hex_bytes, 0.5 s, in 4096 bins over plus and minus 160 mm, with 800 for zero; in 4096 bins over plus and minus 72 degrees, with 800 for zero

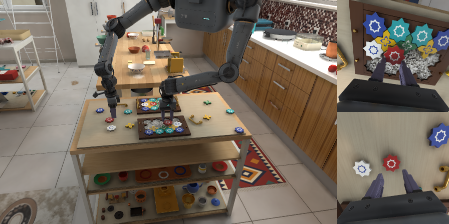R -322 725 1179, 0 100 1, -32 -1 95, 52. L 7 728 1136, 0 100 0, -99 0 -16, 39. Base. Camera 785, 1 51 86, 100 -2 0

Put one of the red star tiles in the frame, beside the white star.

81C80C8708028057EC7207FE80581A800800800A2F800800800
